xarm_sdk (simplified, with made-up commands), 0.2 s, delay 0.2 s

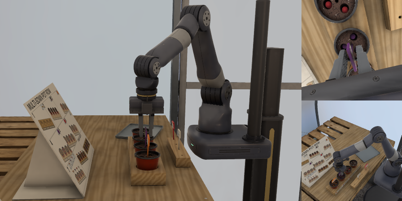R 396 357 123, -1 -7 -100, -100 2 0, 20. Base. Camera 501 1541 447, -10 -98 -18, -100 10 2
arm.set_servo_cartesian([396.3, 357.2, 122.5, 179.8, -4.1, -91.0])
arm.set_gripper_position(153)
base.move(0.0, 0.0, 0.0)

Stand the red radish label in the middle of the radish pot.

arm.set_servo_cartesian([388.2, 342.1, 171.2, 179.9, -4.1, -91.0])
base.move(0.0, -0.1, 0.0)
